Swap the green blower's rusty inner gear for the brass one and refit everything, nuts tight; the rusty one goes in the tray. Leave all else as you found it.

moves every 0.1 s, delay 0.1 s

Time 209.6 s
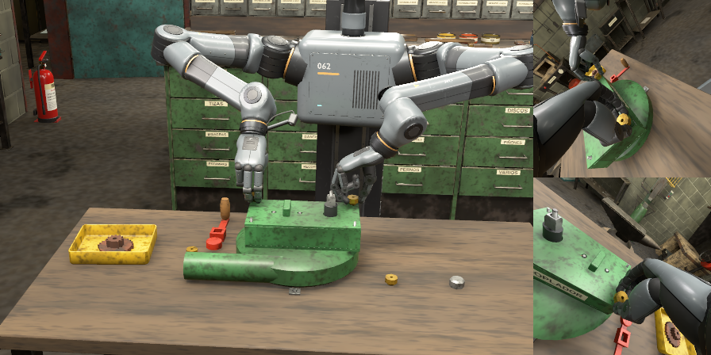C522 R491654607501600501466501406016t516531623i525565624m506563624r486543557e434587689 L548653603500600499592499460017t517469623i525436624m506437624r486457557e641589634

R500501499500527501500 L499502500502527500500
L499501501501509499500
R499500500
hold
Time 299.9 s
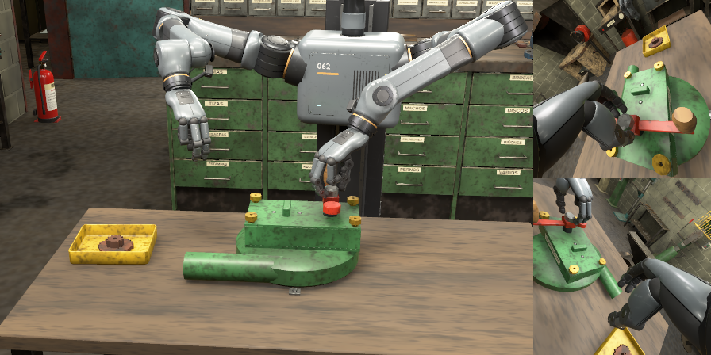C522 R457627608500600500541500409051t517513623i527580625m506580625r487540567e430576717 L533642590501600500579499561036t517479623i526427624m506427624r487460566e628559640

L499500500500460501500e486497497
L499499499500454501500
L499499500500449500500e463493496
L498499500500446500500
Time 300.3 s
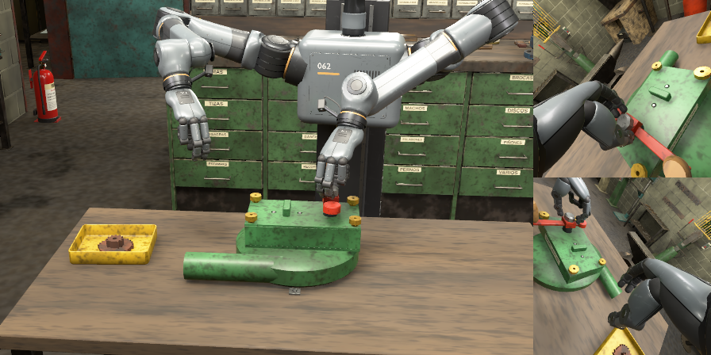C522 R457626608500600500541500409051t517513623i527580625m506580625r487540567e430576717 L533642590500600500527500596036t517479623i526427624m506427624r487460566e619557638

L498500500499446500500e450497498
L499500500500446499500
L500499500500446499500e450507499
L500501500501446500500
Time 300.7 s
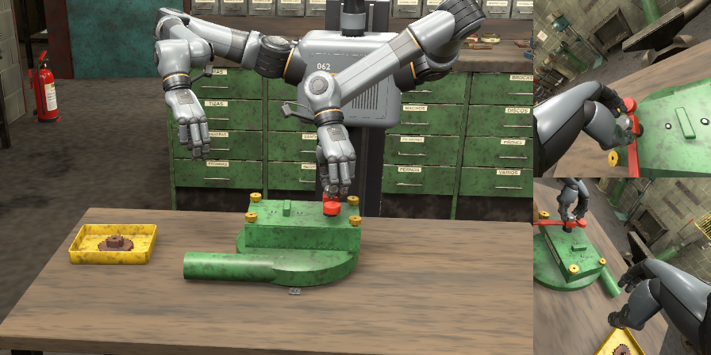C522 R457627608500600500541500409051t517513623i527580625m506580625r487540567e430576717 L533641590500600499449501586036t517479623i526427624m506427624r487460566e598557637

L500501500501446500500
L500501501501446500500e460521501
L500501501501452499500e462514507
L499500501501473500500
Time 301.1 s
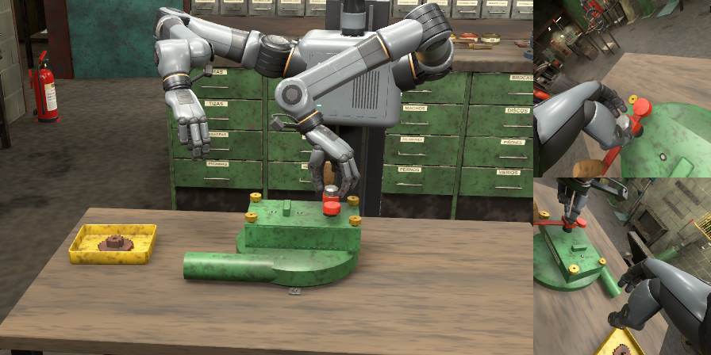C522 R457627608500600500541500409051t517513623i527580625m506580625r487540567e430576717 L533642590500600500403500522036t517479623i526427624m506427624r487460566e581565637

L499499501500492500500
hold
hold
L500500499500502500500t500496500i500503500m500503500e498497503
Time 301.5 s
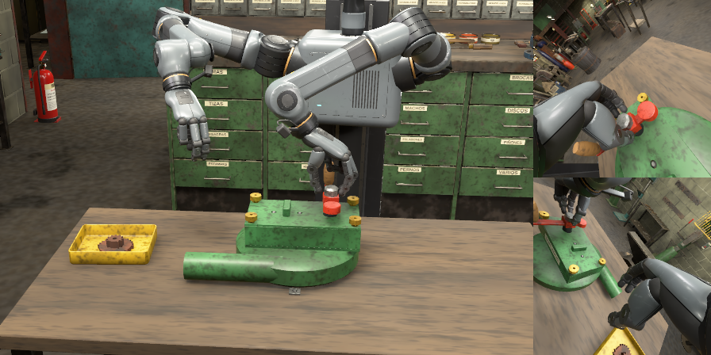C522 R457626608500600500541500409051t517513623i527580625m506580625r487540567e430576717 L533642590501600500400501507036t517479623i526427624m506427624r487460566e580565638

R500500500 L500500500500503500500t500491500i499508500m500509500e497494505
L500499501500504500500t500489500i499511500m500511500e498493505
R500499501 L499499501500505500500i499508500m500505500e498493504
L499500500500510500500t501487496i500504498m500505497r500500499e501492503
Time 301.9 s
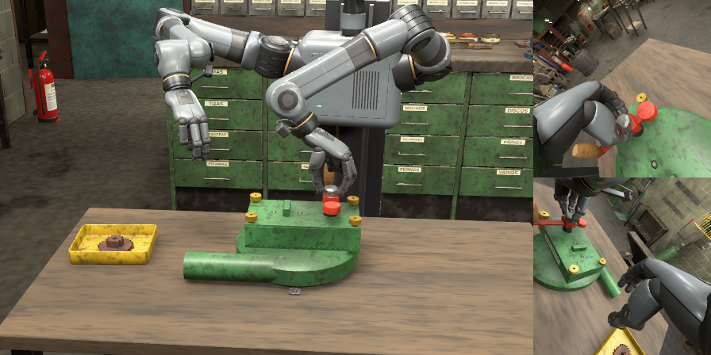C522 R457626608500600500541500409051t517513623i527580625m506580625r487540567e430576717 L533642590501600500401501512025t517474624i525433625m506432625r487460566e579563640

L499501500500517500500t503470488i499511495m500513493r500500497
L500500500500532500500t504463482i499517493m500518491
L501499500500547500500t503471488i499514496m500515494r500500497
L501499500500555501500t503468486i499517495m500519492r500500497
